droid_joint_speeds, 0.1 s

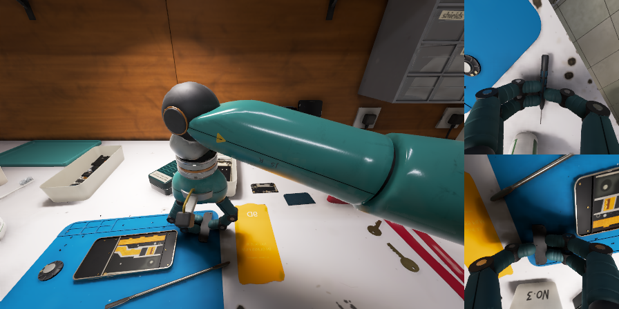R joints 59 9 -51 81 -141 98 160, 431 52 757, 7 2 -100, 6 100 2, 12, tips 0 -17 130, 12 13 131, -12 12 131. L joints 55 91 -83 124 -113 52 -166, 298 374 756, 2 -1 -100, -76 65 -2, 2, tips 0 12 129, 12 -8 130, -12 -8 131. Torso joints 470. Base. Head -1 29. Camera 199 -1 1048, 88 -1 -48, -1 -100 0

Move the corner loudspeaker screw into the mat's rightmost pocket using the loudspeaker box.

[-0.01, 0.05, -0.01, 0.04, 0.02, -0.01, -0.07, 1.00, 0.000, 0.000, 0.000, 0.000, 0.000, 0.000, 0.000, 0.000, 0.000, 0.00, 0.00, 0.00, 0.00, 0.00, 0.00, 0.00, 1.00, 0.000, 0.000, 0.000, 0.000, 0.000, 0.000, 0.000, 0.000, 0.000, 0.000, 0.000, 0.000, 0.00, 0.00, 0.00]
